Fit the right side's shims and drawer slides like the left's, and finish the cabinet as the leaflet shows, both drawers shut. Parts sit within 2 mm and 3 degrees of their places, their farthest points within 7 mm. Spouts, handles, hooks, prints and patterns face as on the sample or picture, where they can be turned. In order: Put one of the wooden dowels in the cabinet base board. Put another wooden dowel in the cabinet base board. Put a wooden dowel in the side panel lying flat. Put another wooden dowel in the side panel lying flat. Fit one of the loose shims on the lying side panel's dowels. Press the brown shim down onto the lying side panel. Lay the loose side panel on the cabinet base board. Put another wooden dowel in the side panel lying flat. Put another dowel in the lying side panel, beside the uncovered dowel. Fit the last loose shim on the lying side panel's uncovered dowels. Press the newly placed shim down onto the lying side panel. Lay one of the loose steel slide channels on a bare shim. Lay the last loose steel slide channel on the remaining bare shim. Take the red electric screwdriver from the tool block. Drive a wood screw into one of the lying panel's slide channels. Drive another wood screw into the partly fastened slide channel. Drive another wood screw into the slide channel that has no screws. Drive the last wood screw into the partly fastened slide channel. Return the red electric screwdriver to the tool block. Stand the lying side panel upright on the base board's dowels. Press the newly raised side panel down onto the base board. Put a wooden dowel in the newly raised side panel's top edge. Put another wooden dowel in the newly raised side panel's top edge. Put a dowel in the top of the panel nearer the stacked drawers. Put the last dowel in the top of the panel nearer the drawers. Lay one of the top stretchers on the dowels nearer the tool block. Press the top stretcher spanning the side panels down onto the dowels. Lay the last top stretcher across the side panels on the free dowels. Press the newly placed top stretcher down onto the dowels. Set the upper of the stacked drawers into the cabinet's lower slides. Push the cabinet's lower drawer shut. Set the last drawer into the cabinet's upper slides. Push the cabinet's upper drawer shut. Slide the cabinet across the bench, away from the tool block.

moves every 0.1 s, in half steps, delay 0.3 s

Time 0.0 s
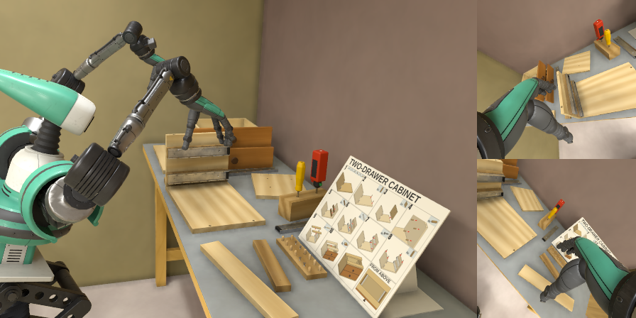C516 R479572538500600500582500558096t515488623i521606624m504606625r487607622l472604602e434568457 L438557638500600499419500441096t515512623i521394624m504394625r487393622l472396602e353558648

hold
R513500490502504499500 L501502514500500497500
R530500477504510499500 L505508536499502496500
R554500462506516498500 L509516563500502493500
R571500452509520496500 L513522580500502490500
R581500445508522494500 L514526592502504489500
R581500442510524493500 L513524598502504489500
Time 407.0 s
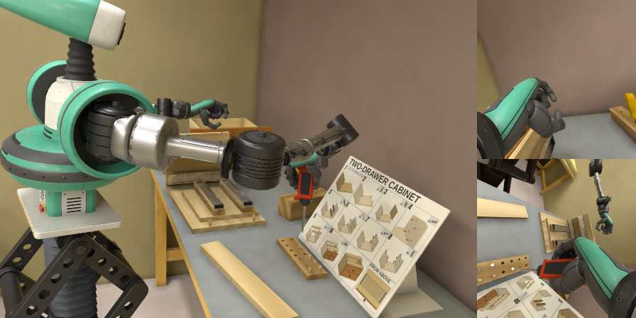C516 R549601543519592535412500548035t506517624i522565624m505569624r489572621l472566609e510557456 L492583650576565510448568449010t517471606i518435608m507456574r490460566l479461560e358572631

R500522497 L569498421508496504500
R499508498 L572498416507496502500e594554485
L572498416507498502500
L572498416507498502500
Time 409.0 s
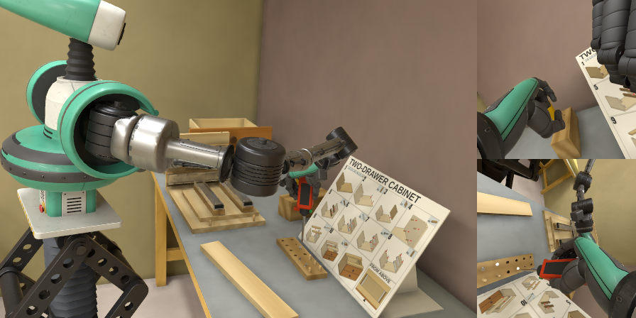C516 R550608543519592535412500548035t506517624i522565624m505569624r489572621l472566609e510560456 L547616588564569534444572459010t517471606i518435608m507456574r490460566l479461560e423602595

L499590498505498504500
L499572498505498504500
L498540501
L499516498
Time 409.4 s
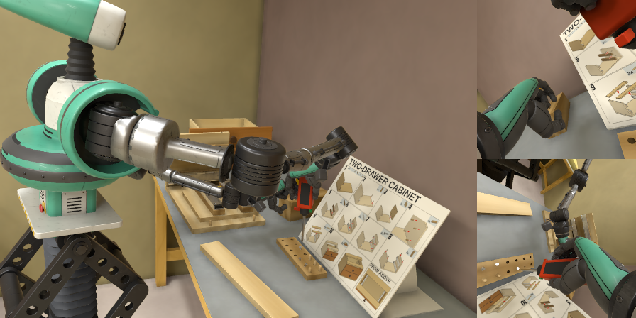C516 R550608543519592535412500548035t506517624i522565624m505569624r489572621l472566609e510560456 L547640588561569539443572461010t517471606i518435608m507456574r490460566l479461560e425605588

hold
Ri497476490m501487495
L498498501
Ri499477491
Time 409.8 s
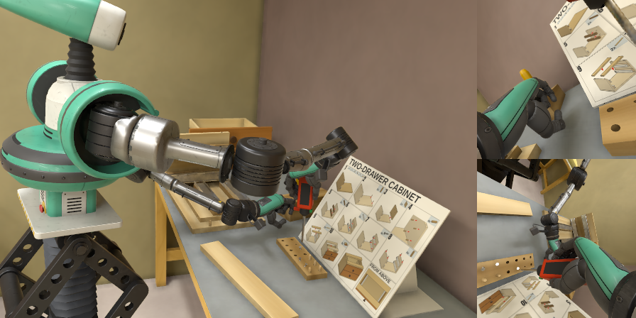C516 R550608543519592535412500548035t506517624i522565624m505569624r489572621l472566609e510560456 L547646588560569540442572462010t517471606i518435608m507456574r490460566l479461560e426605585

R498498497502500499500i502478492m500488496
R493504488508500497500
R487508480512500493500
R486508475514500492500
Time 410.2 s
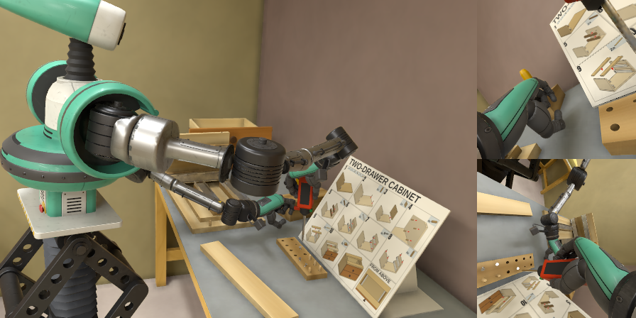C516 R550608543519591536412500548035t505517624i519566624m505569624r488572621l471566609e510560456 L547646588560569540442572462010t517471606i518435608m507456574r490460566l479461560e426605585

R486508475514500492500
R486510475515498494500
R486508478515498494500i500477491
R487506480512500493500
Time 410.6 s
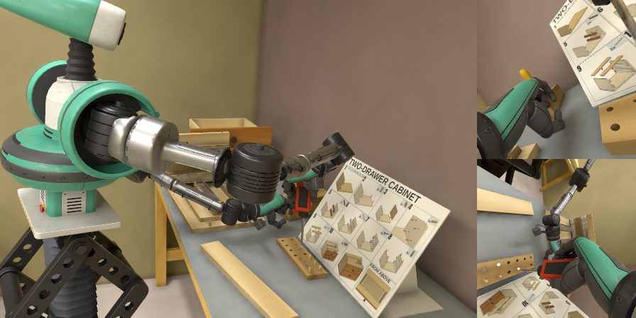C516 R548609539523588543412500548035t506517624i520566624m505569624r489572621l471566609e507562446 L547646588560569540442572462010t517471606i518435608m507456574r490460566l479461560e426605585

R490506483511500494500
R493502490
hold
hold
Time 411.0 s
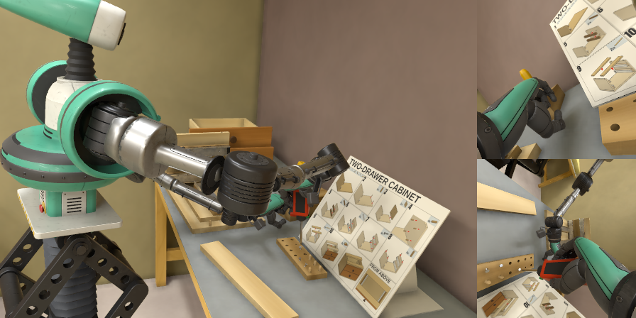C516 R545612535527582551412500548035t506517624i519566624m505569624r489572621l471566609e503563438 L547646588560569540442572462010t517471606i518435608m507456574r490460566l479461560e426605585

hold
hold
R499500498
R499504498
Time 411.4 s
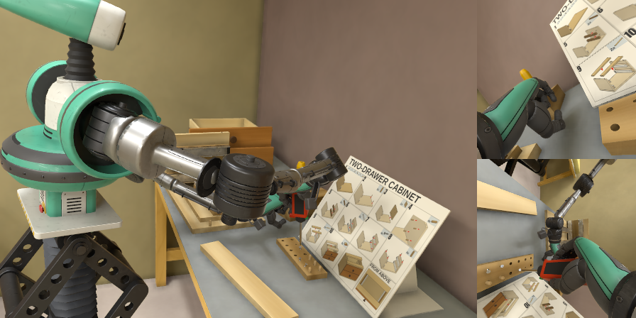C516 R545612535527581552412499547035t506517624i519566624m505569624r489572621l471566609e503563438 L547646588560569540442572462010t517471606i518435608m507456574r490460566l479461560e426605585

R499506498
hold
hold
hold
